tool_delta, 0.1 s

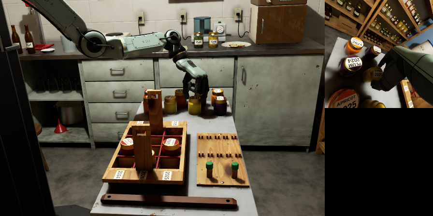R 116 456 1208, -8 99 -11, 81 0 -59, 34, tips 20 19 148, 20 93 150, 8 53 90, -13 49 80. Base. Camera 531, -2 38 92, 100 5 0

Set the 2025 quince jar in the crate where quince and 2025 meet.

R501500503500500500494t500503500i500495500m500500500r500500500 B500500500
